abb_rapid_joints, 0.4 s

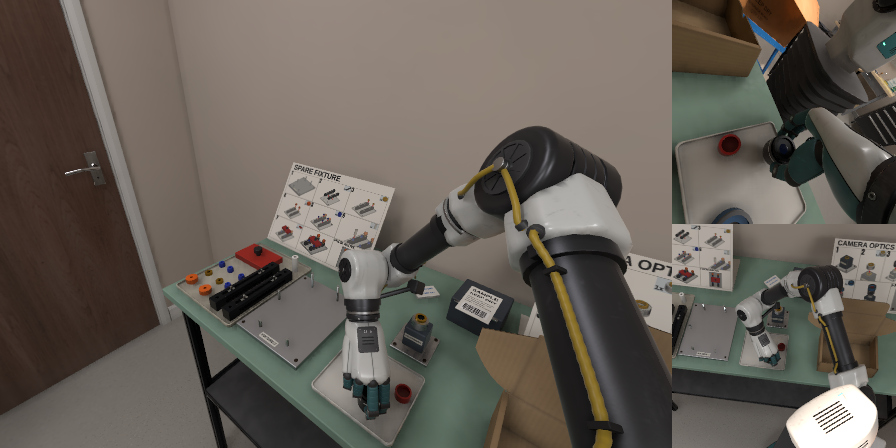R joints -45 143 95 -22 70 19, 363 -292 911, 0 0 -100, -90 43 0, 38, tips 15 20 124, 24 74 125, 6 73 125, -10 40 61, -21 39 55. Torso joints 289. Base. Camera 113 -52 1418, 76 -46 -45, -50 -86 4
MoveAbsJ [-44.9,143.5,95.4,-21.8,70.2,19.0], vmax, fine, tool0;
g_MoveTo 38.5;
Set_thumb [15.0,20.1,124.2];
Set_index [24.3,73.8,125.1];
Set_middle [6.1,73.5,125.1];
Set_ring [-9.6,40.2,60.8];
Set_little [-20.8,39.5,54.8];
Set_torso [289.1];
Set_base [0.0,0.0,0.0];

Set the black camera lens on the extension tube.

MoveAbsJ [-41.7,143.1,95.9,-22.3,72.9,20.1], vmax, fine, tool0;
g_MoveTo 24.0;
Set_thumb [16.5,44.7,118.0];
Set_index [22.8,59.9,122.2];
Set_middle [5.9,61.4,121.8];
Set_ring [-9.6,41.2,56.9];
Set_little [-21.1,40.7,52.1];
Set_base [-0.1,0.1,0.0];
